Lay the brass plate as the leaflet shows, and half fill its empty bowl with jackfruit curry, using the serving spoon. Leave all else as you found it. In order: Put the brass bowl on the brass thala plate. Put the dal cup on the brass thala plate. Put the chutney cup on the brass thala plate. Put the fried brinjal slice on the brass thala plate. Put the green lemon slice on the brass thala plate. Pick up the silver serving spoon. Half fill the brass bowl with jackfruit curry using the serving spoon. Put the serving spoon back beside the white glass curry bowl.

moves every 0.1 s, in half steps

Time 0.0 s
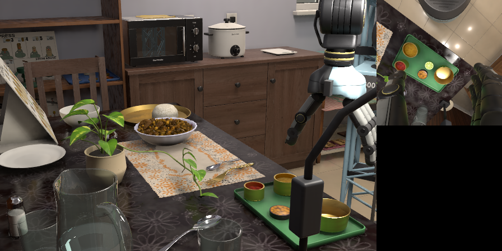C517 R575587480500600500583500444153t500408676i530590678m500590678r470590678e608436554

hold
Ri500503499r500503499
Ri500513494r500513494
Ri500520490r500520490
Ri500527483r500527483
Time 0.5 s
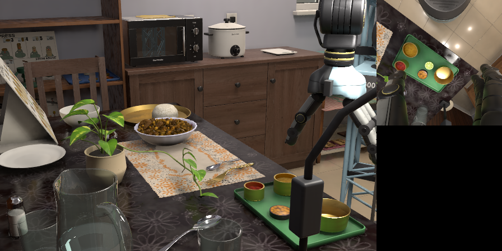C517 R575587480500600500583500444153t500408676i530606671m500590678r470606671e608436554

Ri500521485r500521485
Ri500513490r500513490
Ri500507494r500507494
hold
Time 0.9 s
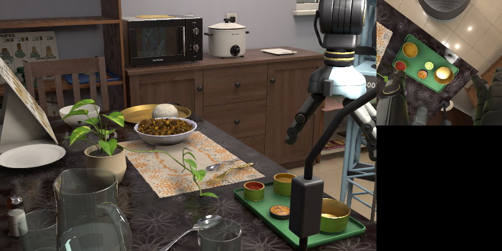C517 R575587480500600500583500444153t500407676i530624658m500590678r470624658e608436555

hold
R499504496499500499500t500504500m500497500
R496512487499500496500t500507500i500502498m500493500r500502498
R491528472499500496500t500510500m500490500
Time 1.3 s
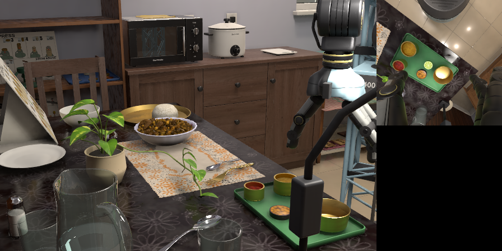C517 R575589478502600499583498444148t500413676i530622660m500584679r470622660e606437554

R490542456t500510499m500490499
R488550446t500509499m500490499
R486552446t500508500m500490500
R488544455t500507500m500490500
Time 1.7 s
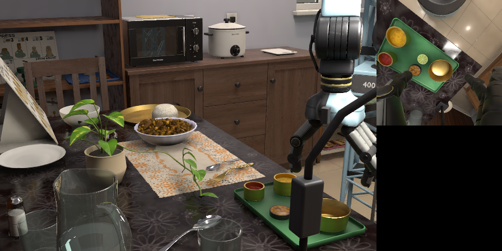C517 R572600468502600499583498444124t500424676i530622660m500571678r470622660e600446544

R493530468t500506500m500490500
R497514483t500507500m500495500
R497504494t500507500m500495500
Rm500499500
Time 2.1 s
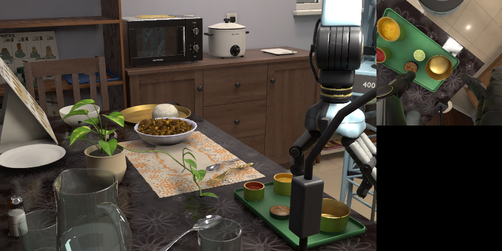C517 R571602464502600499583498444108t500432676i530622660m500563678r470622660e597450540

Rt500504501i500501499m500485500r500501499
Rt500498499i500503497m500499500r500503497
R500504500t500501499
R500514500m500502500
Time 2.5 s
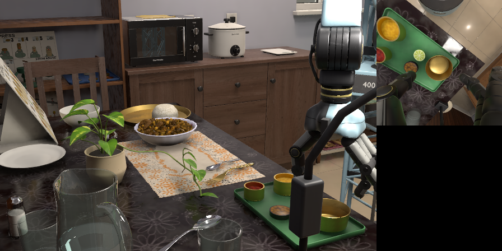C517 R571603464502600499583498444104t500433676i530621660m500560678r470621660e597450540

R501528499t500504500i500505496m500502500r500505496
R500542497
R500552497i500503497m500502500r500503497
R501554499
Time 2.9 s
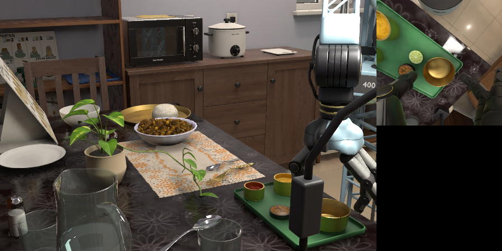C517 R571613464502600499582498444102t500436676i530624657m500561678r470624657e595455536

R501546501
R500534500
R500520500
R500510500
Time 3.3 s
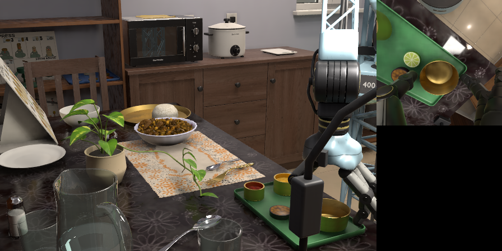C517 R571619464502600499583498444102t500436676i530625657m500561678r470625657e593459532

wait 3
Rt500503500m500497500
Rt500507500m500493500
Rt500510500m500490500
Rt500510500m500489500
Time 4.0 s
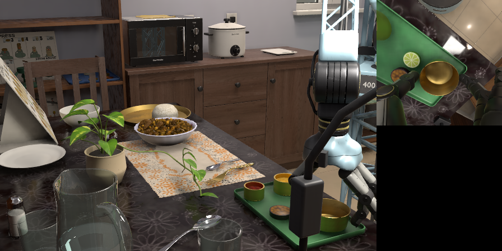C517 R571619464502600499583498444091t500441676i530625657m500555678r470625657e593459532

Rt500508500m500489500
Rt500506500m500495500
Rt500495500m500498500
Rt500498500i500495504m500493499r500495504
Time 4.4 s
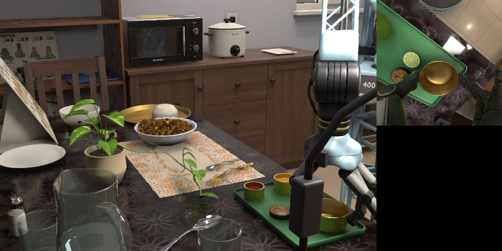C517 R571619464502600499583498444082t500444676i530624657m500550678r470624657e593459532

Rt500499500i500493506m500492499r500493506
Rt500504500i500492506m500491499r500492506
Rt500506500i500492506r500492506
Ri500492506r500492506
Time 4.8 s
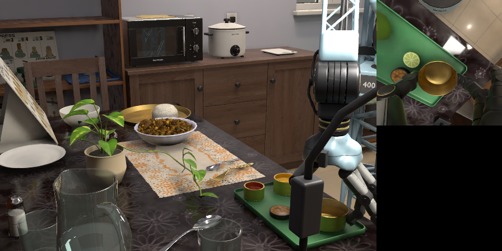C517 R571619464502600499583498444080t500444676i530615665m500547678r470615665e593459532

Ri500492505m500492500r500492505
R500492500i500492505r500492505
R500480500i500492505r500492505
R500460500i500493504m500492499r500493504
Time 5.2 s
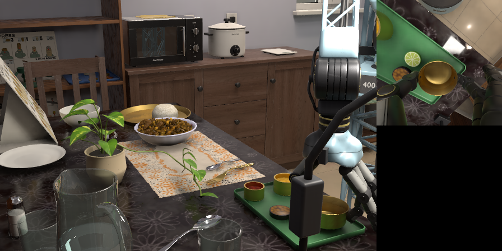C517 R571616464502600499583498444080t500444676i530605671m500547678r470605671e593458533

R500436500i500494503r500494503
R490416504
R476410510
R455422517
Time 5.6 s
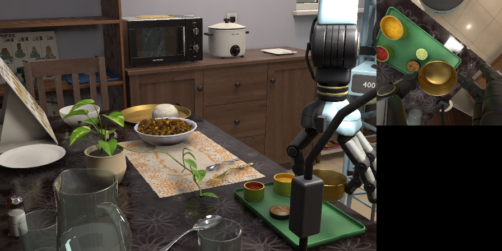C517 R568599465502600498583498444079t500444676i530600673m500547678r470600673e597450541

R431444527
R410464537
R393480543
R383488547
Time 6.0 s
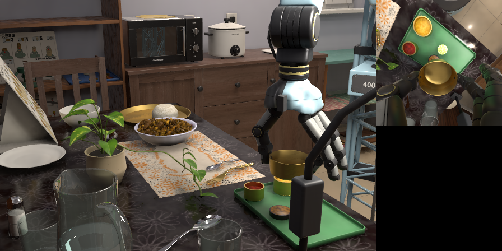C517 R549593473502600499583498444079t500444676i530600673m500547678r470600673e592448550

R380492547
R390492546500500500500
R405494539
R425494530
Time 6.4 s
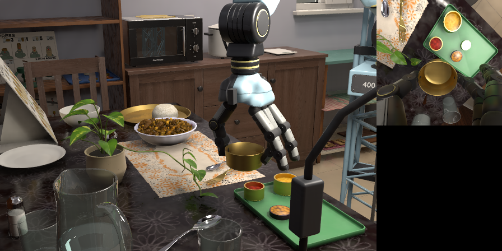C517 R526591482503600499583497444079t500444676i530600673m500547678r470600673e582453556

R449496520
R470496513
R489498506
hold
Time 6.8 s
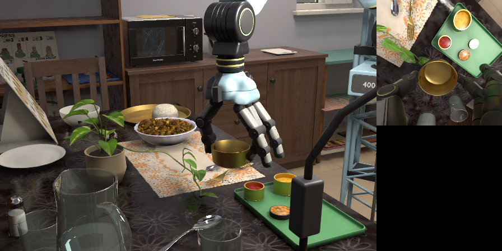C517 R521591484502600499583497444079t500444676i530600673m500547678r470600673e579455558

hold
B497500501
B488500503
B475500507
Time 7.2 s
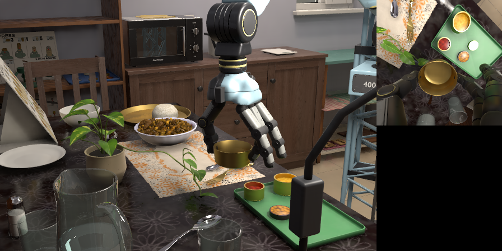C517 R523591486502600499583497444079t500444676i530600673m500547678r470600673e581455559

B462500511
R501496501 B451499514
B443499516
B438499516
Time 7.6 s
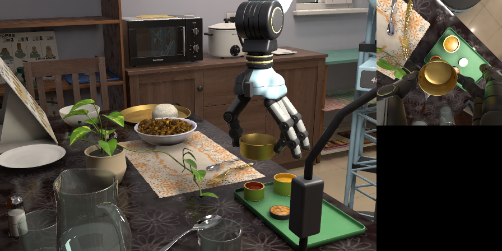C517 R540591498502600499585498448079t500444676i530600673m500547678r470600673e593455572

B437499516
B440499517
B447499515
B456499512
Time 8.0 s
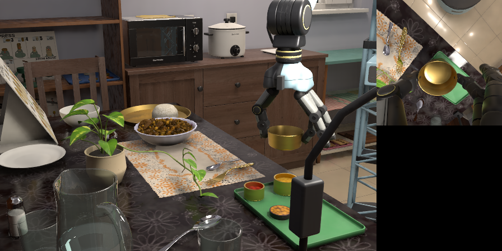C517 R559591512502600499588498452079t500444676i530600673m500547678r470600673e609455589

B468500508
B482500503
B494500499
B501500493
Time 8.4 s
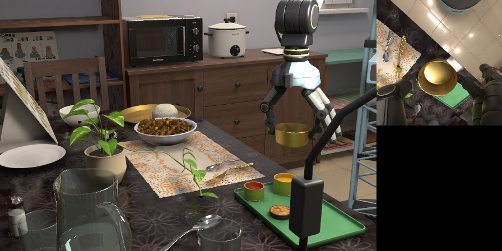C517 R563591517502600499588498452079t500444676i530600673m500547678r470600673e614455596

B505500484
B507500475
R497500503 B508500466
B510500457
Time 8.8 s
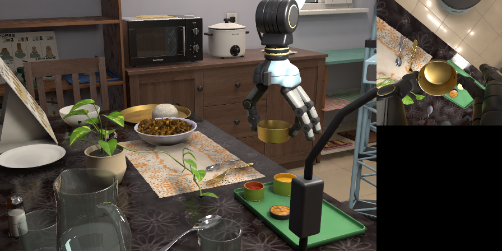C517 R550591526502600499584498445079t500444676i530600673m500547678r470600673e609455600

B512499450
B514499443
R499500501 B515499437
B516499432
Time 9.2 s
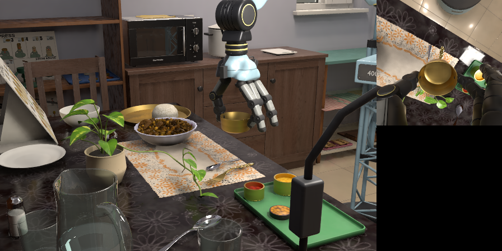C517 R526591549502600498573498432079t500444676i530600673m500547678r470600673e597455611

B516499428
B517499425
R500498503 B518499422
B519498420
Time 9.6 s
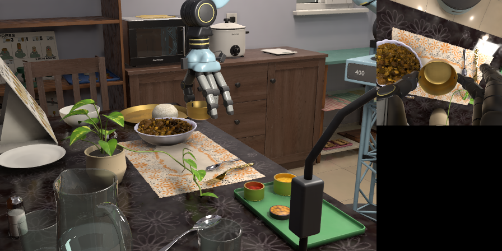C517 R503591584502600498556498417079t500444676i530600673m500547678r470600673e586455628

B519498420
B518498422
B517499424
B517499427
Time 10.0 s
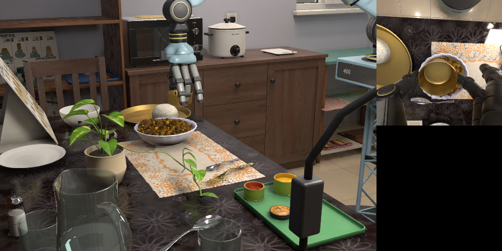C517 R487591624501600498536497407079t500444676i530600673m500547678r470600673e578455649

B517499430
B515499434
R501498499 B513499440
B512499447
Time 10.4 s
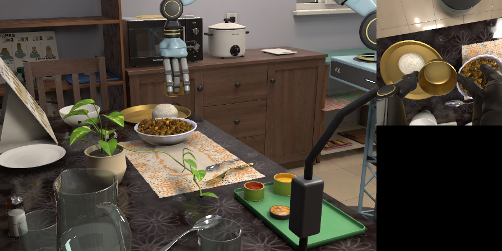C517 R482591659501600497518497402079t500444676i530600673m500547678r470600673e575455667

R500498497 B511499454
B509499462
R500498497 B507499471
B505499480
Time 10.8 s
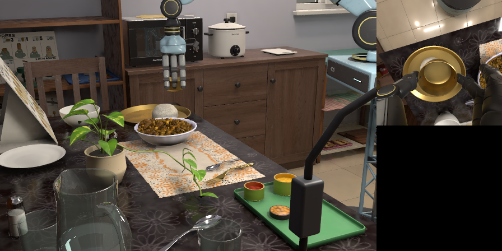C517 R481591678500600497507497400079t500444676i530600673m500547678r470600673e575455677

B502499489
R500498497
hold
hold
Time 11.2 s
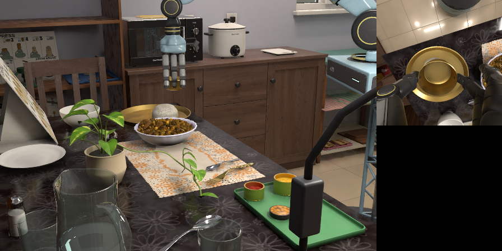C517 R481591680500600497506497400079t500444676i530600673m500547678r470600673e575455679

hold
hold
hold
R486502494500506500500 B500500500
R469508489500512500500
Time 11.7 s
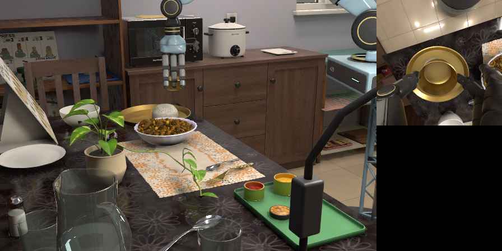C517 R480591680500600497505497400079t500444676i530600673m500547678r470600673e575456679

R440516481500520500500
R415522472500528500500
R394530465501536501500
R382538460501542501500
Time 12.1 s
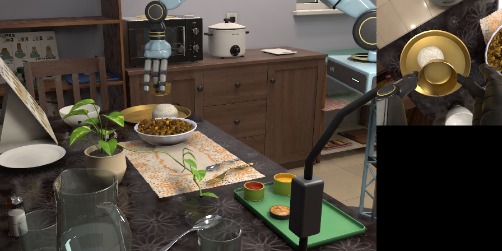C517 R464595675500600497485497401079t500444676i530600673m500547678r470600673e563467674

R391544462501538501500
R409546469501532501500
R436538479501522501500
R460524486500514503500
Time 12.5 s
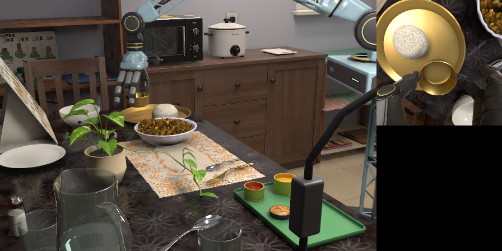C517 R445604668500600498462498408080t500444676i530600673m500547678r470600673e548485666

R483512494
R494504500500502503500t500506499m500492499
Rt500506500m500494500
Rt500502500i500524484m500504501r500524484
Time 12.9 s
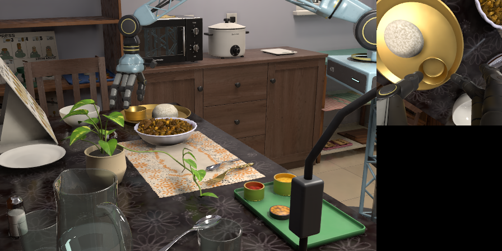C517 R442606667499600497459497409063t500451676i530600673m500536677r470600673e547487665

Rt500504500
hold
R500502503t500501500i500506495m500505500r500506495
R501506510t500496500m500507500
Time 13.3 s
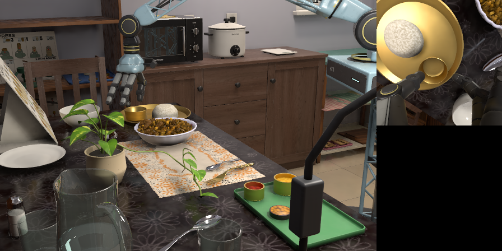C517 R442606667499600497459497409066t500454676i530624658m500543678r470624658e547487665

R502510518t500492500m500509500
R503512523t500490500m500511500
R502510521t500489500m500511500
R500506511t500489500m500510500
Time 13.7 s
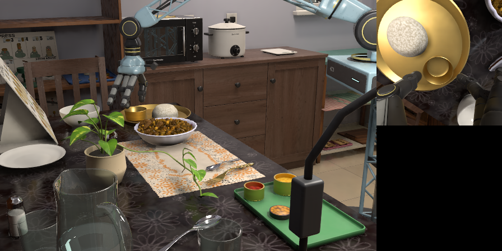C517 R442608671499600497459497409087t500444676i530624657m500555678r470624657e547489668

R500502503m500507500
hold
hold
R500508500
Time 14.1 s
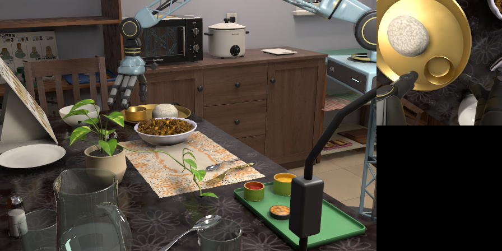C517 R442609672499600497459497409101t500437676i530624657m500561678r470624657e547489668

R500520497
R500536497
R501542499
R500538500
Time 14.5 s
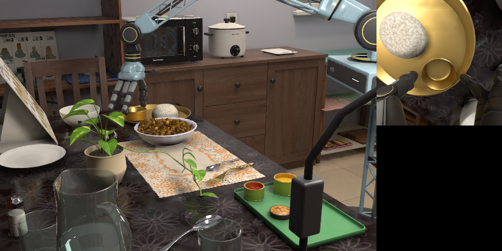C517 R442615671499600497459497409101t500437676i530624657m500561678r470624657e545492668

R500528500
hold
hold
R500500500
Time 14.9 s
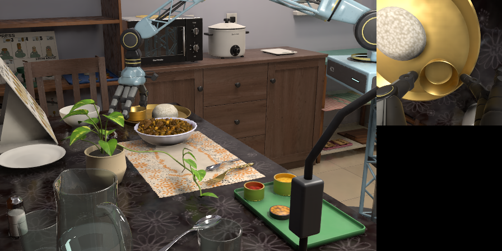C517 R442619671499600497459497409101t500437676i530624657m500561678r470624657e544494668

hold
R500500500
hold
hold
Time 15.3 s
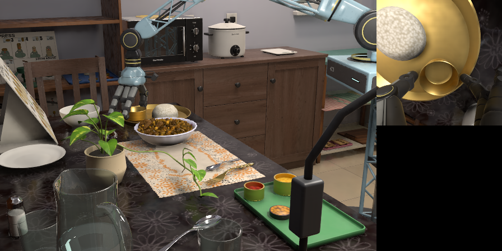C517 R442619671499600497459497409101t500437676i530624657m500561678r470624657e544494668

R500498500
hold
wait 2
Rt500504500m500499500
Rt500508500m500495500
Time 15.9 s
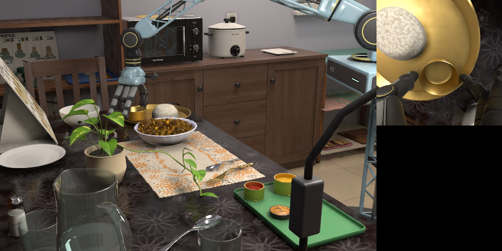C517 R442619671499600497459497409099t500439676i530624657m500561678r470624657e544494668

Rt500511500m500492500
Rt500510500m500490500
Rm500489500
Rt500493500m500489500
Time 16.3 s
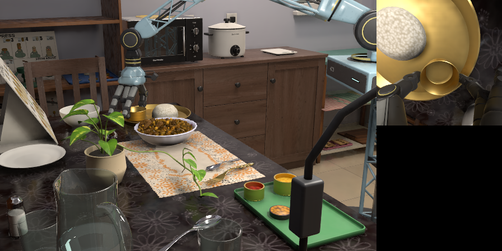C517 R442619671499600497459497409081t500447676i530624657m500551678r470624657e544494668

Rt500495500i500499501m500497500r500499501
Rt500499500i500493505m500496499r500493505
Ri500493506m500497499r500493506
Rt500506500i500492506m500493499r500492506
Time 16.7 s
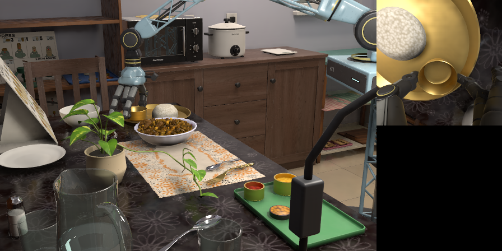C517 R442619671499600497459497409081t500443676i530618662m500547678r470618662e544494668

Rt500506500i500492506m500493500r500492506
Rt500506500i500492506m500492500r500492506
Rt500506500i500492505r500492505
R501498499i500492505m500492499r500492505
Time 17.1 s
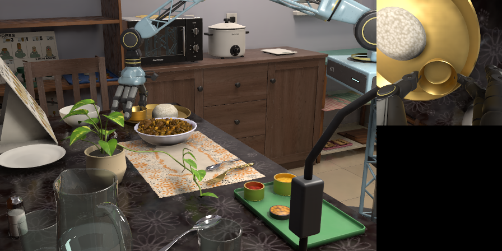C517 R442619671499600497459497409079t500445676i530608669m500547678r470608669e544494668

R501492499i500493504r500493504
R501488499i500493504r500493504
R501488496
R503492494
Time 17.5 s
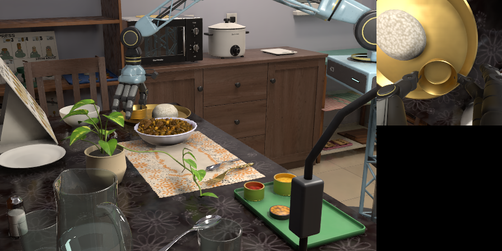C517 R443617671499600497459497409079t500445676i530601673m500547678r470601673e545493668

R503496494
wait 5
R500500500
hold
hold
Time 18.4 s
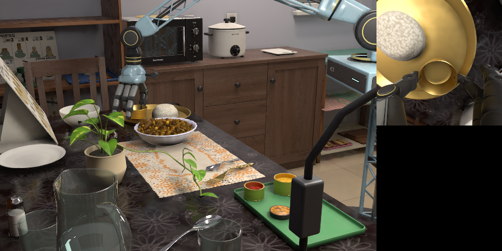C517 R443617670499600497459497409079t500445676i530600674m500547678r470600674e545493667

hold
R501500499
R500504500
R500506500
R500506500
